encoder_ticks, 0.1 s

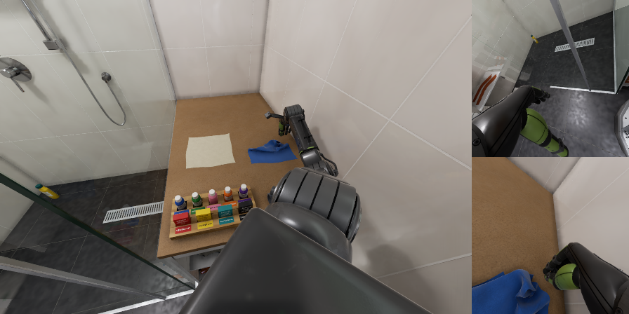R joints -8 51 50 71 24 -68 17, 269 -794 887, -1 -7 -100, 43 -90 5, 0, tips 14 45 124, 22 52 126, 4 50 125, -13 51 121, -28 53 109. L joints -30 42 -3 121 23 -58 26, 280 320 724, -17 1 -99, -99 0 17, 96, tips 15 12 123, 21 -106 124, 4 -106 125, -13 -107 122, -28 -104 102. Torso joints 444. Base. Head -55 45. Camera 66 -68 1415, 41 -58 -71, -82 -57 0
1961,2626,2612,2860,2325,1274,2247,0,14,45,124,22,52,126,4,50,125,-13,51,121,-28,53,109,1706,2528,2019,3419,2304,1389,2342,96,15,12,123,21,-106,124,4,-106,125,-13,-107,122,-28,-104,102,444,0,0,2048,1423,2560

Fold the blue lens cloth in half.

1962,2626,2612,2858,2326,1274,2247,0,15,46,123,22,49,125,4,51,125,-13,51,121,-28,53,109,1706,2528,2019,3419,2304,1389,2342,96,15,12,123,21,-106,124,4,-106,125,-13,-107,122,-28,-104,102,444,0,0,2048,1423,2560
